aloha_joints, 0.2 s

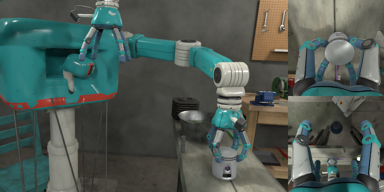R joints 104 29 -60 97 108 -102 4, 355 13 303, 0 -1 -100, 0 100 -1, 126, tips 0 -73 123, 72 0 123, 0 72 123, -72 0 123. L joints 81 34 -81 53 -89 75 -56, 624 227 59, 10 -2 -99, 0 -100 2, 55, tips 0 42 123, 30 0 122, 0 -26 120, -35 0 122. Torso joints 609. Camera 888 -312 331, -74 64 -21, 65 76 4
[1.419, 0.598, -1.412, 0.925, -1.560, 1.310, -0.970, 0.43, 0.000, 0.042, 0.123, 0.030, 0.000, 0.122, 0.000, -0.026, 0.120, -0.035, 0.000, 0.122, 1.813, 0.499, -1.051, 1.694, 1.887, -1.778, 0.071, 1.00, 0.000, -0.073, 0.123, 0.072, 0.000, 0.123, 0.000, 0.072, 0.123, -0.072, 0.000, 0.123, 0.609]

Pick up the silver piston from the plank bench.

[1.420, 0.599, -1.412, 0.926, -1.560, 1.310, -0.969, 0.32, 0.000, 0.008, 0.109, -0.014, 0.000, 0.092, 0.000, 0.012, 0.095, 0.012, 0.000, 0.091, 1.813, 0.499, -1.051, 1.694, 1.887, -1.778, 0.071, 1.00, 0.000, -0.073, 0.123, 0.072, 0.000, 0.123, 0.000, 0.072, 0.123, -0.072, 0.000, 0.123, 0.609]
